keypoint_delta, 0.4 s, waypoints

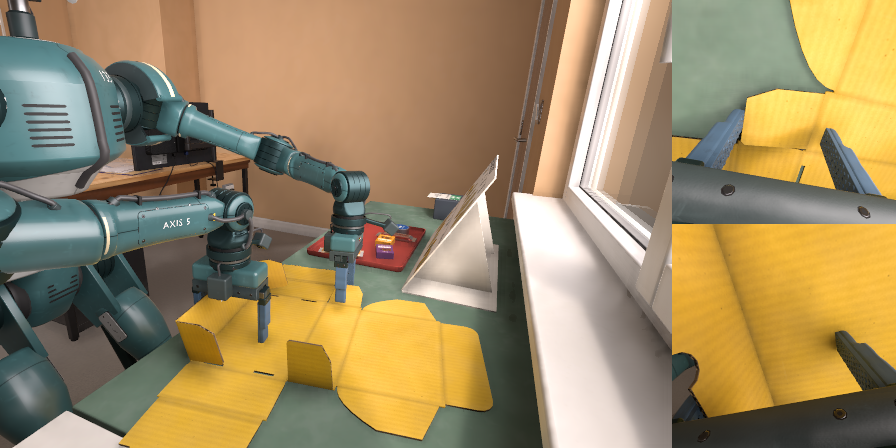R -163 365 553, -2 100 1, 97 2 -23, 98. L 31 356 697, -1 100 -7, -23 -7 -97, 77. Base. Camera 380, 1 30 95, 100 -3 0

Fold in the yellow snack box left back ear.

R505516498482493503491507503 L499474486499498502498500493 B500500500
